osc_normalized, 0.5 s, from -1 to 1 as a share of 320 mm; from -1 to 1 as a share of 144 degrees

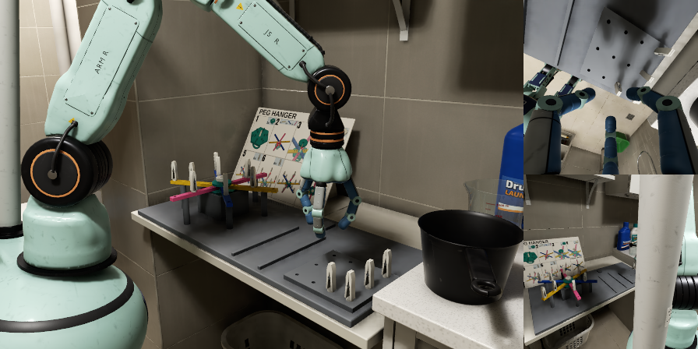R 317 -289 155, 0 1 -100, -6 -100 -1, 52, tips 0 -34 146, 30 17 147, -29 17 147. Base. Camera -288 -783 479, 65 71 -28, 73 -68 -2

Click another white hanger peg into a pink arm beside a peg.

[-0.025, -0.068, -0.141, 0.001, 0.000, 0.006, 0.27, 0.000, 0.000, 0.000, 0.000, 0.000, 0.000, 0.000, 0.000, 0.000, 0.000, 0.000, 0.000]
